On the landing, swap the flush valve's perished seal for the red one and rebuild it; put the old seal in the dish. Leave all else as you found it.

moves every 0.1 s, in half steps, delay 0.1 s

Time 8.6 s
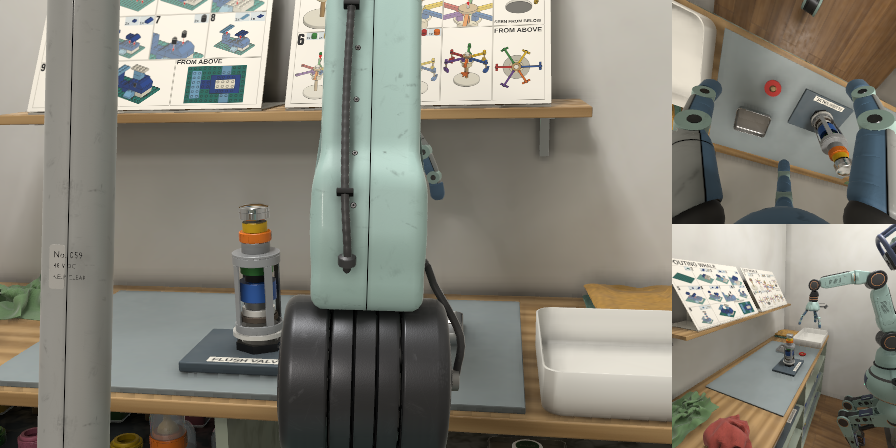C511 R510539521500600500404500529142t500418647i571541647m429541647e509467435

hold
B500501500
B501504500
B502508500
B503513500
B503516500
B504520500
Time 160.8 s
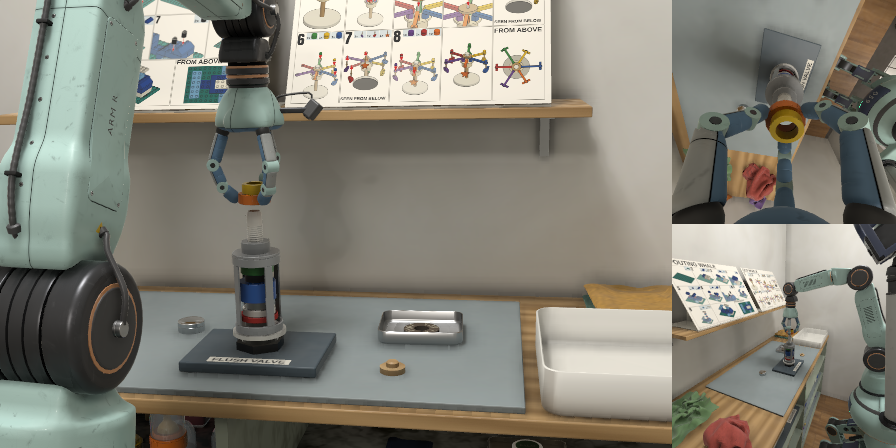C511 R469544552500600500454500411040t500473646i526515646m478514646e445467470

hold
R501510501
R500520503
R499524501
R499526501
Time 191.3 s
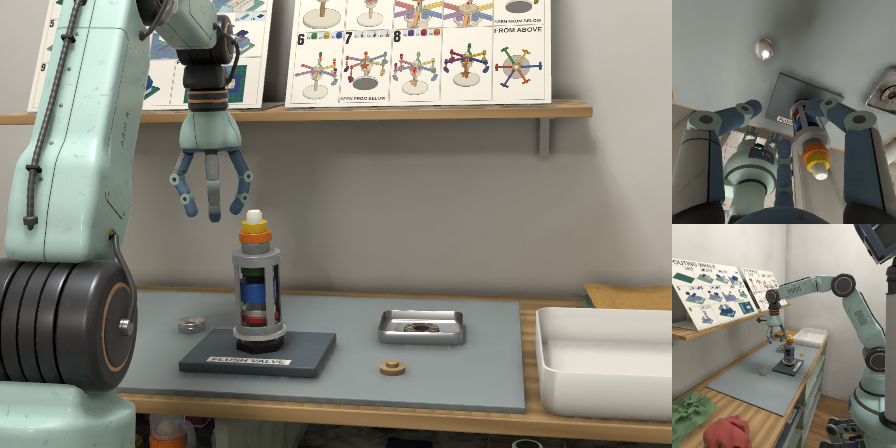C511 R450555572500600499594500465058t500463647i532518646m468519646e443475487

R467594540503496500500
R465594539501494499500
R466594537
R468594536501496501500
R474586528
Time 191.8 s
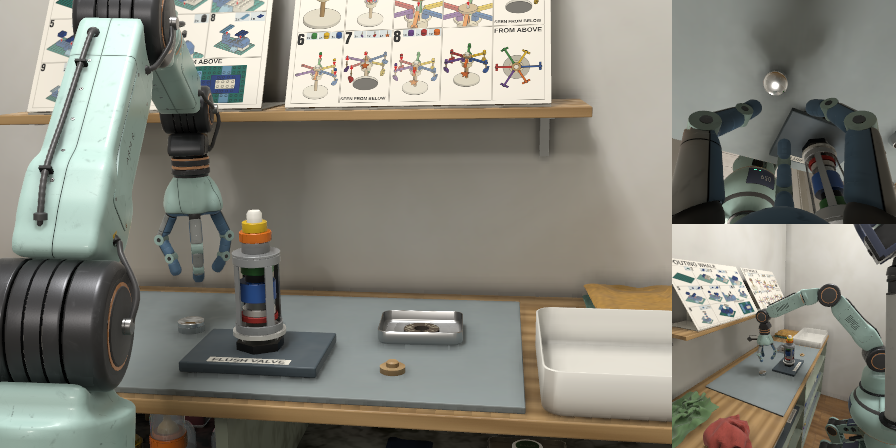C511 R441581583501600499595499469058t500463647i532518646m468519646e441486502

R485564516
R495542506
R499520501
R500504500
hold
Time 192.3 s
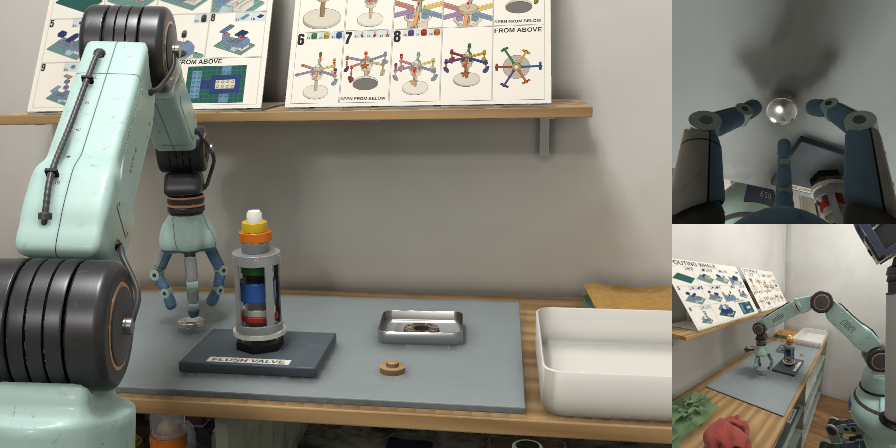C511 R438594587500600500595500470058t500463647i532518646m468519646e439494509

hold
hold
R497512497
R496524496
R496528496
R499528499
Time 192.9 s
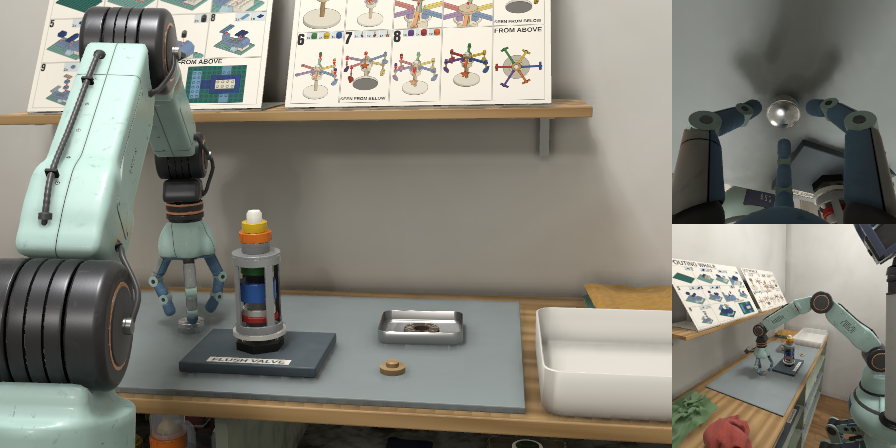C511 R437598586500600500595500470058t500463647i532518646m468519646e439495510

R500522500
R500516500
R500508500
hold
hold
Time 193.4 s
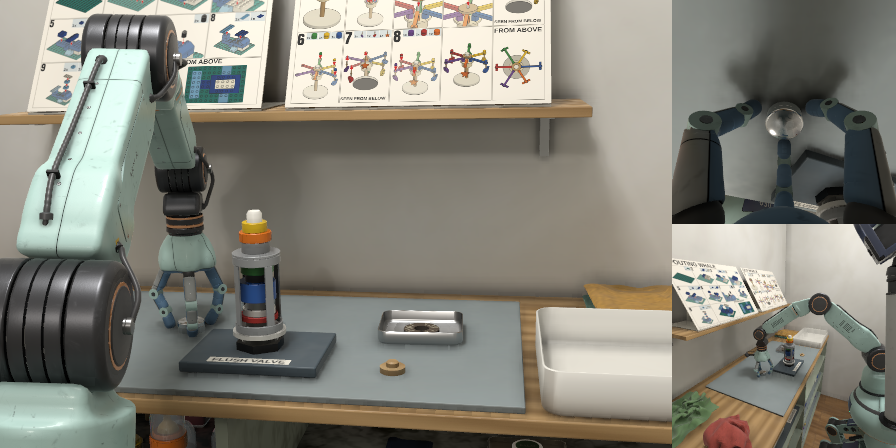C511 R437602586500600500595500470058t500463647i532518646m468519646e439496511

Rt500506500i496499501m503498501
hold
Rt500506499i496498500m504498500
Rt500506500i495497500m505497500
Rt500505500i495497500m505497500
Rt500504500i495497500m504497500
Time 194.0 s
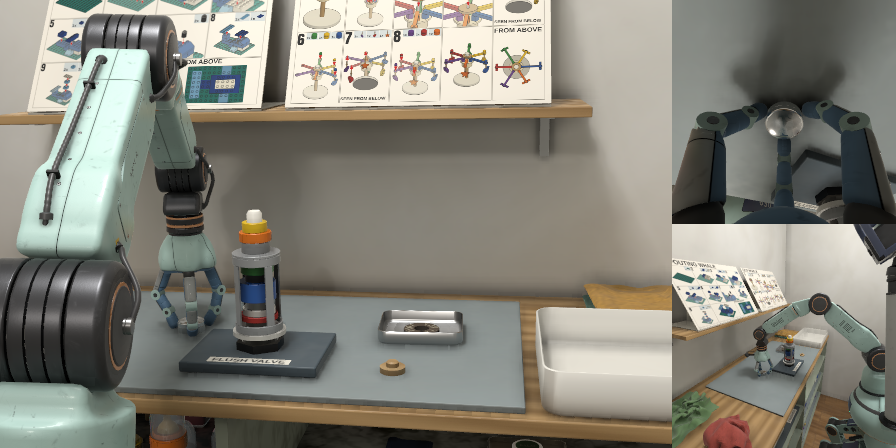C511 R437602586500600500595500470045t500471647i527516647m473516647e439496511

Rt500505500i495497500m505497500
Rt500507498i491495497m508495497
Rt500521491i475485486m525486486
Rt500532481i461477471m539478471
R500492500t500535478i458476466m541476467
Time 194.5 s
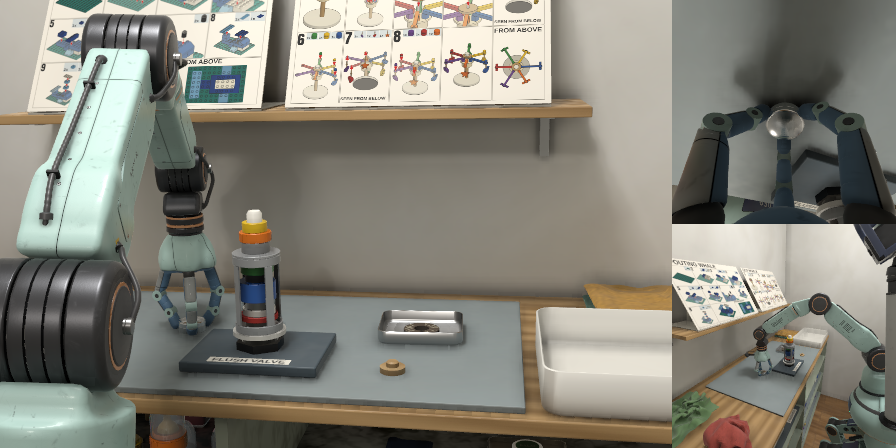C511 R437602586500600500595500470037t500475646i524514646m477514646e439496511

R500474500t500534479i459476468
R501450499t500531482i462477471m539478471
R505426494t500525487i468479478m533481478
R513410485t500523489i470480481m531482481
R524406476
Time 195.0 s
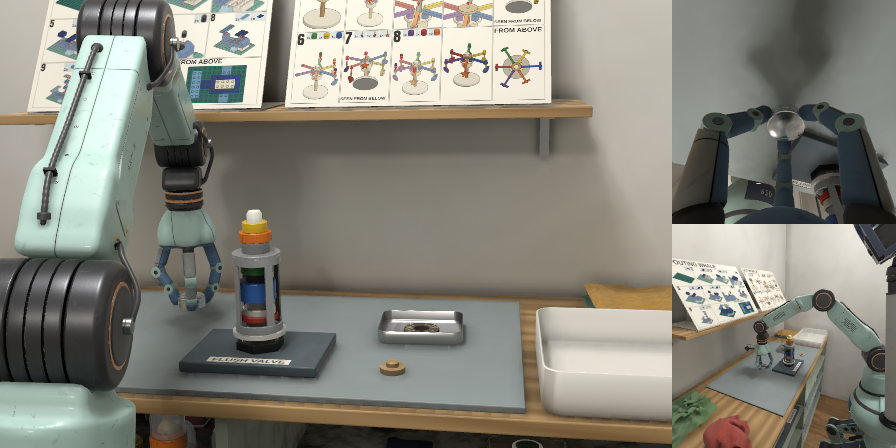C511 R438589585500600500595500470036t500476645i523514646m477514646e439492507

R530410467
R531410466t500527486i466479477m535480477
R532412464t500530482i462477472m538479472
R534412466t500533480i460476468m541477468
R534414466
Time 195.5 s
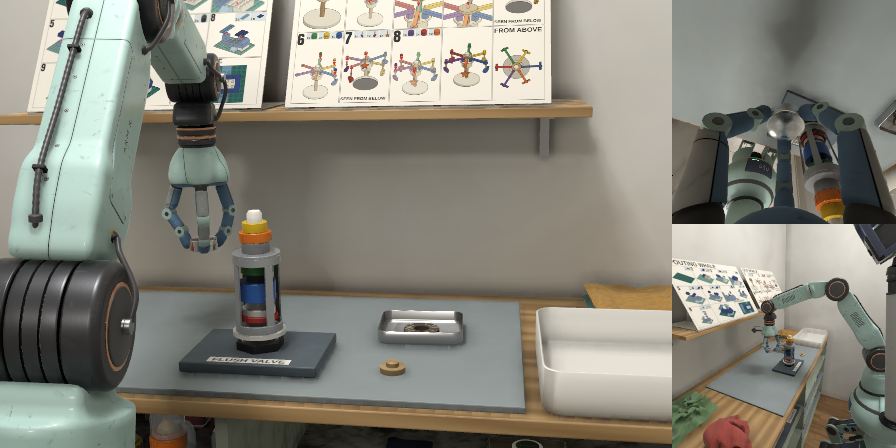C511 R446564576500600500595500470036t500476646i523514646m477514646e442479494

R535412464
R540422456
R550438445
R556460438
R562484435t500529483i463477472m538478472
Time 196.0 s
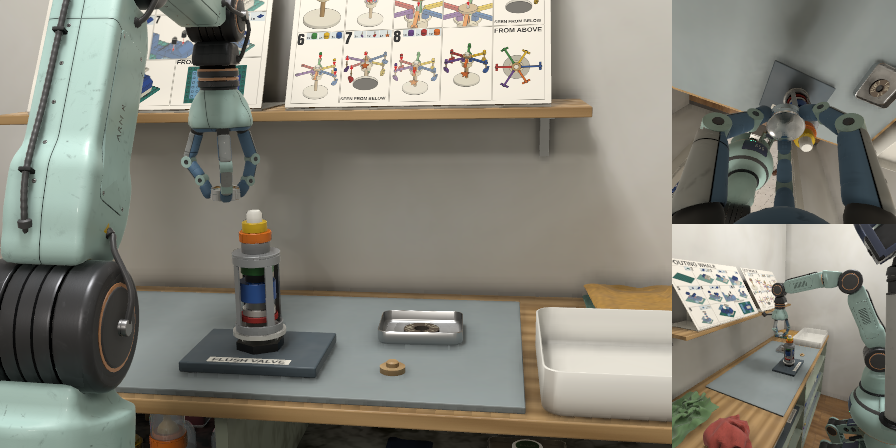C511 R458544563500600500595500470036t500476645i523514646m477514646e444471480

R554498444t500526486i466479477m534480477
R539502460t500529483i463477472m538478472
R521502476t500529484i463477473m537479473
R508502491t500523488i469480480m531482480
Rt500523489m531482481
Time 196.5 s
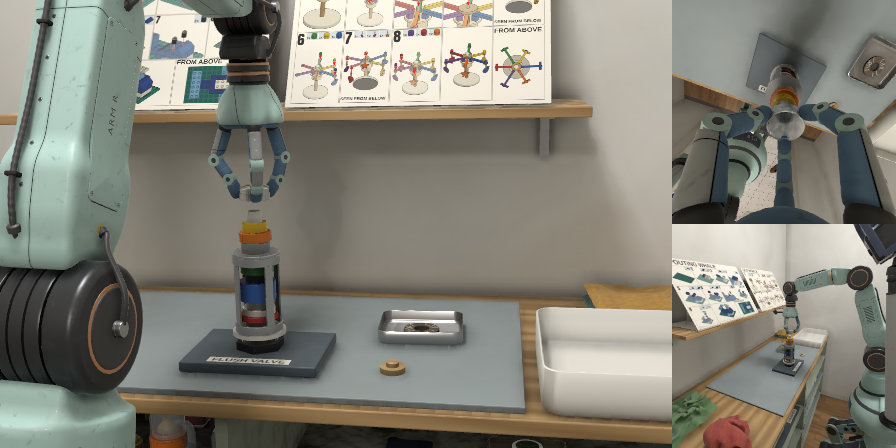C511 R469543552500600500595500470036t500476645i523514646m477514646e445467470

R500500500
Ri469481481m531483481
hold
hold
R497510500
R497520500
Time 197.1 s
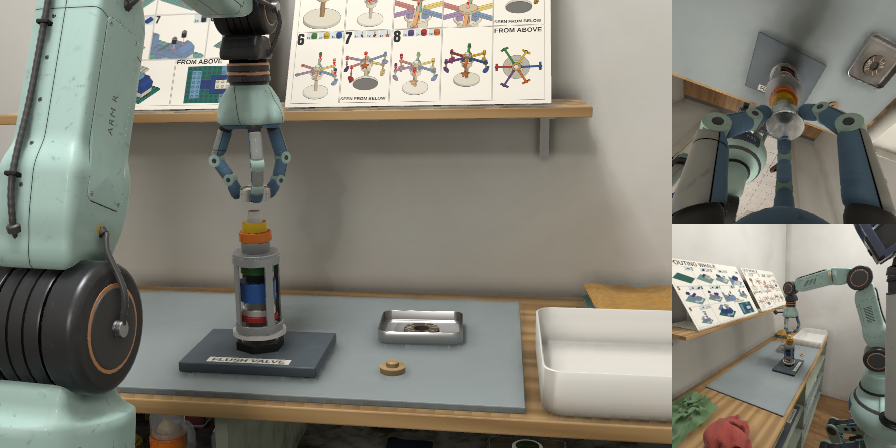C511 R469543552500600500595500470037t500475646i523514646m477514646e445467470

R500524500
R500524500
R500522500
R500518500
R500518500
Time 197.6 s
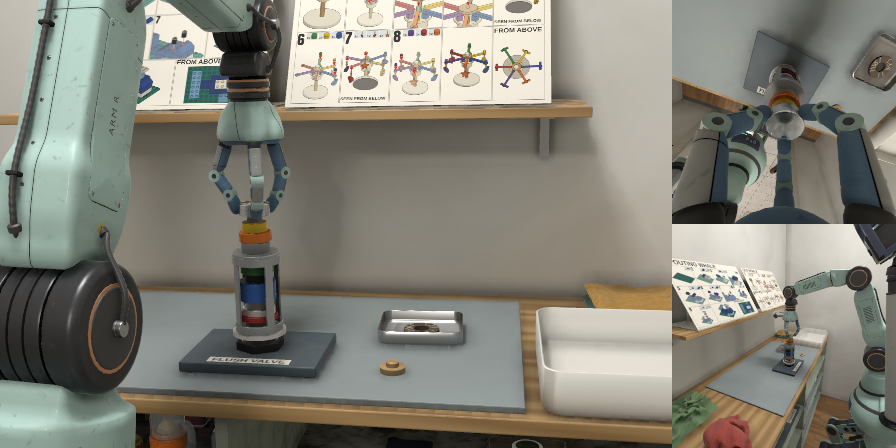C511 R469549552500600500595500470037t500475646i523514646m477514646e445467471

R500522500t500526487i468480479m533482479
R501528501t500529484i464478474m536480475
R501530501t500532481i461477470m538477471
R501530501t500533480i460477469m540477470
R501530501
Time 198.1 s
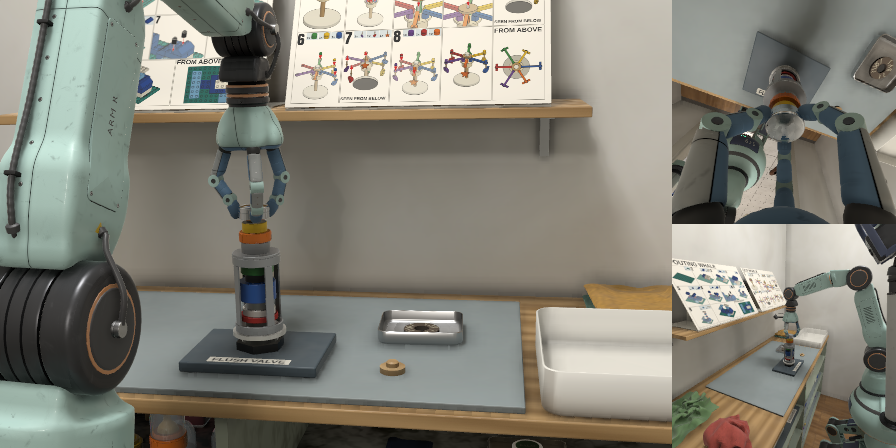C511 R468550552500600501595500470036t500476645i523513645m478514645e445467471

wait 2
R501524501t500518492i477487488m523487488
R501520501t500500501i499500500m501500500
R501516501t500498500i501501500m499501500
R503510500t500496500i503501500m498502500
R501500501t500489500i509505501m492504501
